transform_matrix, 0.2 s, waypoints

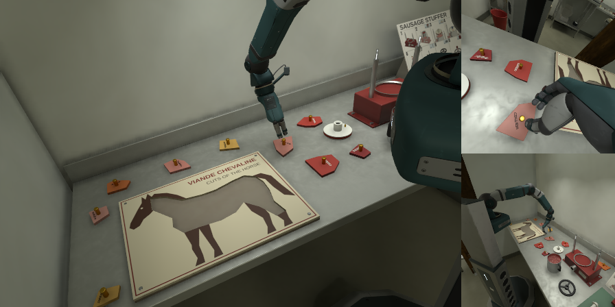R 510 -270 93, 0 -39 -92, -52 78 -33, 30, tips 15 24 124, 24 69 126, 6 69 125. Base. Camera 132 556 637, 49 -66 -57, -85 -51 -14
matrix: -0.852 -0.524 0.004 0.510 -0.485 0.784 -0.387 -0.270 0.200 -0.331 -0.922 0.093; gripper: 0.030; thumb: 0.015 0.024 0.124; index: 0.024 0.069 0.126; middle: 0.006 0.069 0.125
base: 0.000 0.000 0.000

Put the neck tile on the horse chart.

matrix: -0.867 -0.498 -0.014 0.511 -0.452 0.798 -0.398 -0.280 0.209 -0.339 -0.917 0.057; gripper: 0.022; thumb: 0.015 0.028 0.124; index: 0.024 0.064 0.126; middle: 0.006 0.064 0.125
